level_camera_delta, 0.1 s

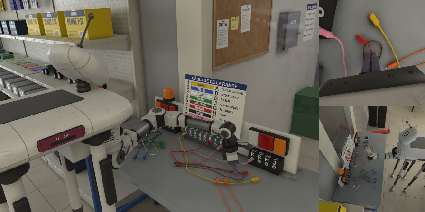R 323 769 1097, 20 98 -3, -18 1 -98, 3. Base. Camera 800, -2 35 94, 100 6 0

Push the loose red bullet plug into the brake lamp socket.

R489504474500494500497 B500500500
